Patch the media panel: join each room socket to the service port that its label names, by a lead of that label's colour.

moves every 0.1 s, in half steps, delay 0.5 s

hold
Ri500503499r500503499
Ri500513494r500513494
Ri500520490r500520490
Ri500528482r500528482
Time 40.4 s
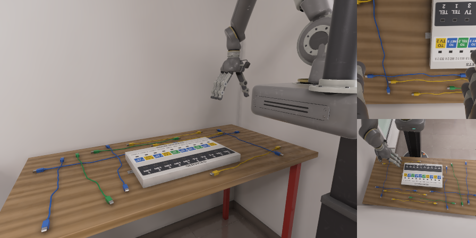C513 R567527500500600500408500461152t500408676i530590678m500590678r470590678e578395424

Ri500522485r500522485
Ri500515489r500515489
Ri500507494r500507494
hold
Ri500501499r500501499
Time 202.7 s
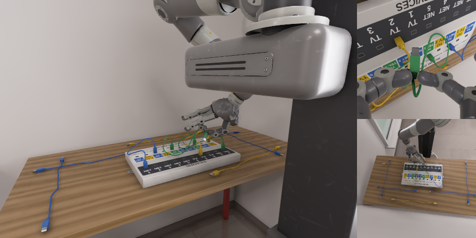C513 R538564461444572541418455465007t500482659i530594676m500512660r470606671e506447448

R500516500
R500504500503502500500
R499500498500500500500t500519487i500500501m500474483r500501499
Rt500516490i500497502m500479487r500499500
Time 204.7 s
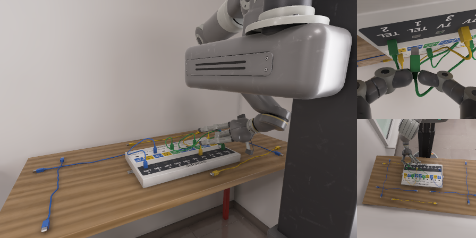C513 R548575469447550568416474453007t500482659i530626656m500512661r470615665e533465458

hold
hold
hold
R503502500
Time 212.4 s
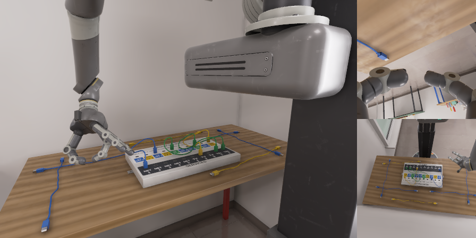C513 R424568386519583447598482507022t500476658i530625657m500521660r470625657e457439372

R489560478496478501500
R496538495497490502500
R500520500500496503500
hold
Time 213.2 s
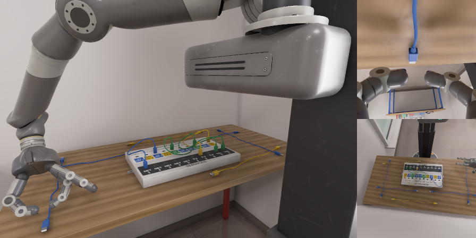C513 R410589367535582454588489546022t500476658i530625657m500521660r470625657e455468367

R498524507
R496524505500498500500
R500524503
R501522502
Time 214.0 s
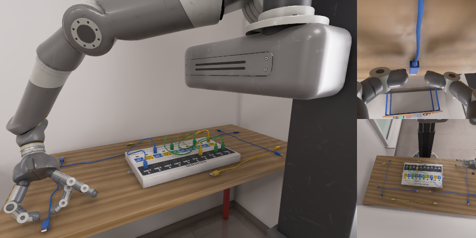C513 R410595368536582455587488548022t500476658i530625657m500521660r470625657e456476370

hold
hold
R501500502t500504501m500495500
hold
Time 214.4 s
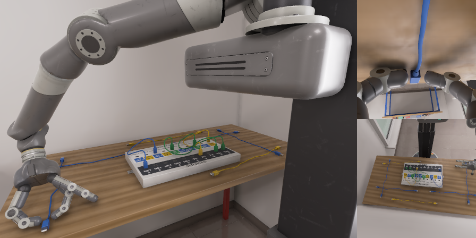C513 R409598368535582455587489548021t500477657i530625657m500521660r470625657e456479370

Rm500495500
R503500500t500504500m500495500
Rm500495500
Rt500503500m500495500
Rt500501498i500499501m500495497r500499501
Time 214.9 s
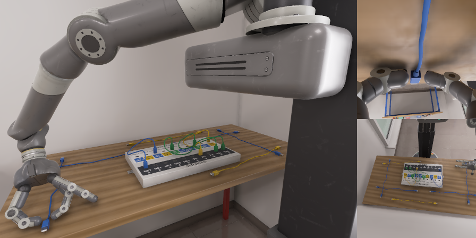C513 R409598368535582455587489548016t500479658i530625657m500518660r470625657e456479370

R500500500t500501498i500498502r500497503
R500496500t500503498i500497503m500494497r500496504
R501482502499502498500i500496504r500496504
R501464504499510498500t500504499i500495504r500496504
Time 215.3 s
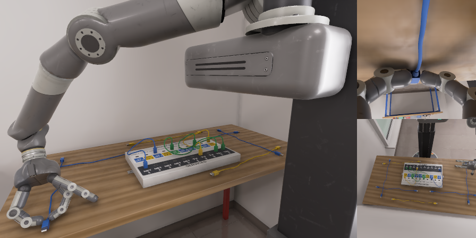C513 R410598368535582455587489548009t500482658i530625657m500514661r470625657e456479370

R501450512499528496500t500505498i500495504m500494497r500495504
R506444518498548491500i500496503m500493496r500496503
R508450524497560490500t500506497i500499501m500491496r500496503
R509458526496564491500m500491495r500495503
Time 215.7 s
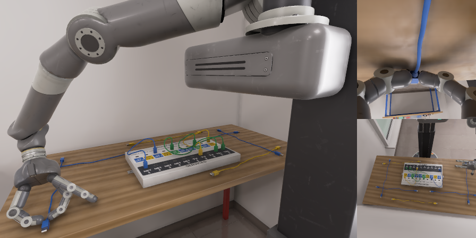C513 R410596368536582455587488547008t500482658i530622659m500513660r470622660e456478370

R510466527497564490500t500507497m500490495r500495503
R512472526496564488500t500508496m500489494r500496503e506446518
R512474526496564488500m500488494r500496503
R513476528495564486500t500509495m500487493r500497502
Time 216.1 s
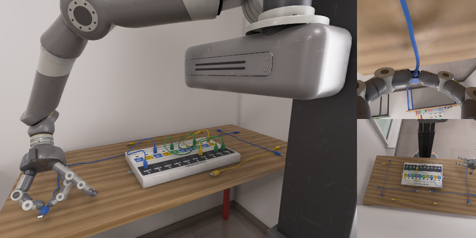C513 R410584372520579443598483511008t500482658i530613667m500513660r470616664e455462372

R514478529494562485500r500498501
R514482529494562485500m500486492
R514482529494562485500t500510494m500485491
R516482528494562485500m500484491r500499500
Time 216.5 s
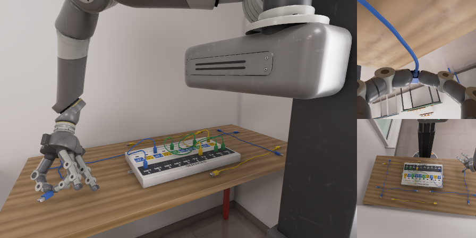C513 R412578378496577436590474464007t500482658i530615665m500513660r470610668e456448376

R517484530493562483500
R517486530491562484500t500511493i500499500m500483490r500498501e514468515
R517488530489560486500e514468512
R518488531488562484500t500512493i500499500m500482489r500498502
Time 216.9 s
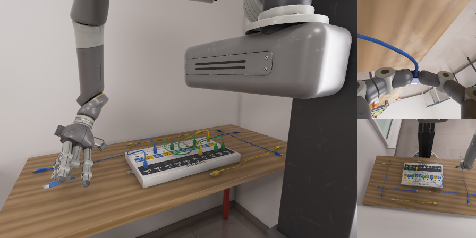C513 R414574383477576439564464432007t500482658i530615665m500513660r470609669e459438382

R518488531488562484500t500513492i500495504m500481488r500498502
R521488532486560485500i500492505m500480488r500497502
R521490532486560485500
R521490532485562486500t500514492i500499501m500479487e516472511
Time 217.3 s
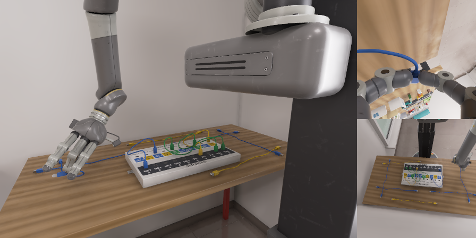C513 R418571390459576449521453414007t500482658i530614666m500513660r470607669e462430385

R521490532483562487500t500515491i500497501m500478486r500498501
R521492532484562489500
R522492533483562490500t500515490i500499500m500477485r500497501
R524492532481562491500t500516490i500496502r500497501e516480515
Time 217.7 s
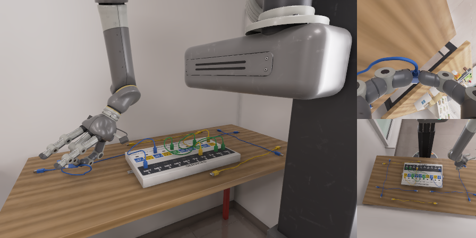C513 R422568399447577466468444423007t500482658i530606671m500513661r470604672e466422390

R525494534482562493500t500516489i500496502m500476484e514482512
R525494531482560496500t500517489i500494503r500498501e516486515
R528496531482562499500i500496502m500475483e516488518
R528496531480562500500e514490519
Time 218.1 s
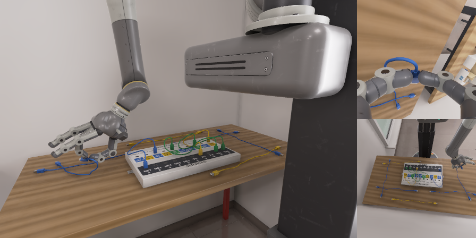C513 R427567406441579483433440456007t500482659i530605671m500513661r470601673e470417394

R529496533478562501500t500518488i500497501m500473482r500498501e514492519
R528496531478560504500e514494519
R530496530480560507500t500519487i500497501m500472481r500497502e513496520
R530496530482562509500
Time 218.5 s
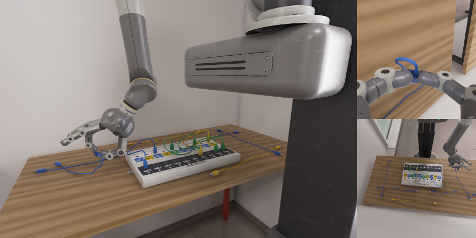C513 R432566413439579498421439494007t500482659i530600674m500513661r470599674e474414397

R531498529483562510500
R533500531481560511500
R534500529482560513500
R536500528485560516500i500499501r500498500e505512521
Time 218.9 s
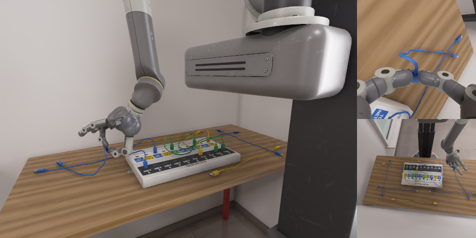C513 R439565421440578516434440546007t500482659i530596675m500512661r470597675e477412402

R537500527485560521500e502516523
R537500527487560522500e504520529
R539502526489560523500
R541504525491560524500
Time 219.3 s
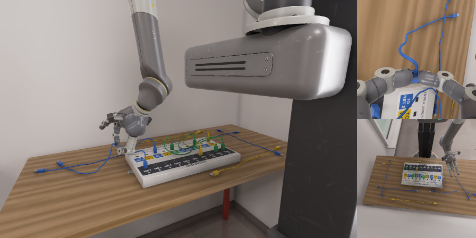C513 R446565427444577531464444575007t500482659i530596675m500512661r470596676e480413408

R544504522495560526500
R548506522497558530500
R550508520500554530500
R550510518504552529500
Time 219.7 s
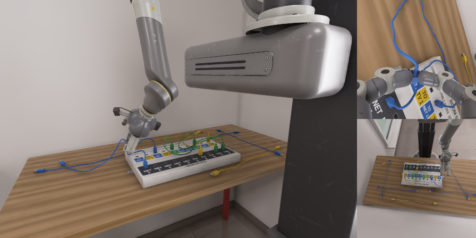C513 R454564434450572548512451586007t500482659i530595676m500512661r470594676e481417414

R550510513507548530500e476564505
R549514506509544526500e473566497
R554522500507534517500
R555530497503522508500
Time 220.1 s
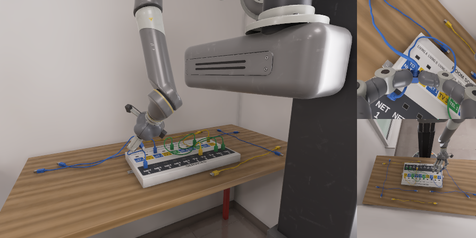C513 R466566439462563568562463569007t500482659i530595676m500512661r470594676e481427421

R539532496500512500500
R519528496t500518488i500499500m500474483r500500501
R508516497499502498500t500515490i500496501m500479487r500497502
Rt500511493i500494502m500484491r500494503
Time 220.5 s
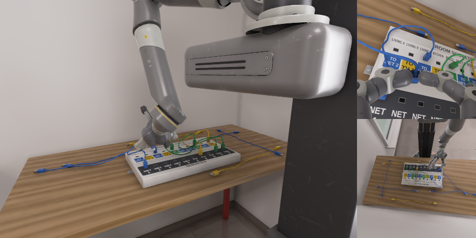C513 R478570440475555580584472546007t500482659i530595676m500512661r470594676e477440422

Rt500510493i500498501m500487492r500497501
Ri500501500r500500499
Ri500503499r500503499
Ri500508497r500508497
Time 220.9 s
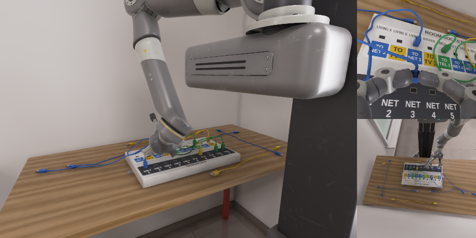C513 R482574440478555581586472543007t500482659i530592677m500513661r470593677e476448422

Ri500517491r500517491
Ri500517491r500517491
Ri500516490r500516490
Ri500516489r500516489
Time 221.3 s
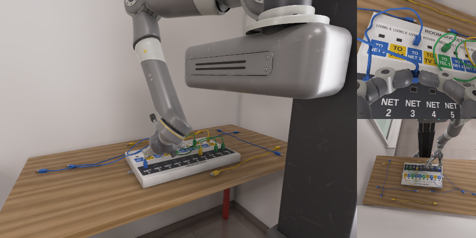C513 R482574440478555580586472543007t500482658i530592677m500513661r470591677e476447422

Ri500514489r500515489
Ri500511491r500511491
Ri500507494r500507494
hold
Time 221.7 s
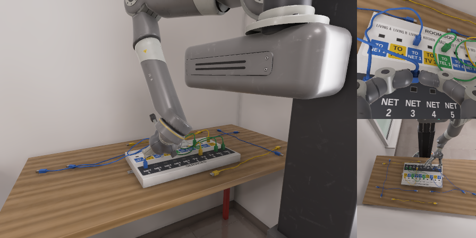C513 R482574440478555580586472543007t500482658i530610668m500513661r470610668e476447422

hold
R508512497499508496500
R514522495498514491500
R512522496498510491500
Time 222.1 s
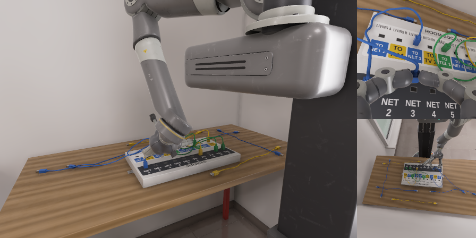C513 R482574440478555580586472543007t500482658i530625656m500513661r470623659e476447422

R507518500
R504514502
R501510502
R498506501
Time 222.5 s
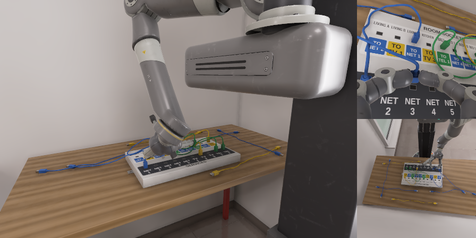C513 R484577439484556581587469539007t500482658i530626656m500513661r470624658e475449422

R497504500498500501500
R500504500499500506500
R503502500497500510500
R507502502494500519500e515506521
